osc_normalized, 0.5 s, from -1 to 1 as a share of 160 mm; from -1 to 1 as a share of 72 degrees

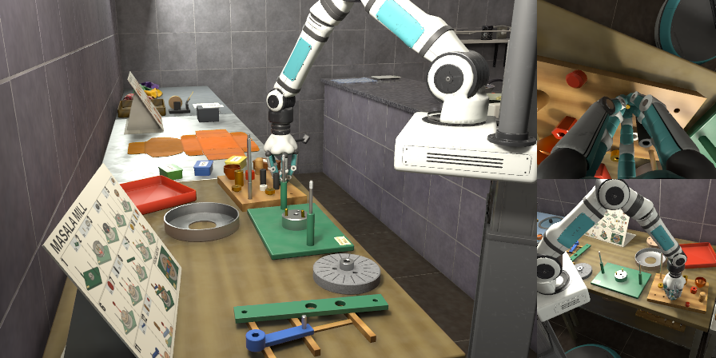R 564 -145 893, 1 0 -100, -2 100 0, 4, tips 0 -9 149, 11 -3 149, 8 10 149, -5 8 151, -8 -2 151. Base. Camera 12 1288 1375, 37 -88 -30, -93 -38 -1

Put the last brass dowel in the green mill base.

[-0.003, 0.004, 0.150, 0.001, 0.003, 0.005, 0.41, 0.000, 0.180, -0.171, -0.260, 0.084, -0.282, -0.147, -0.202, -0.264, 0.158, -0.216, -0.296, 0.273, 0.091, -0.298, 0.000, 0.000, 0.000]
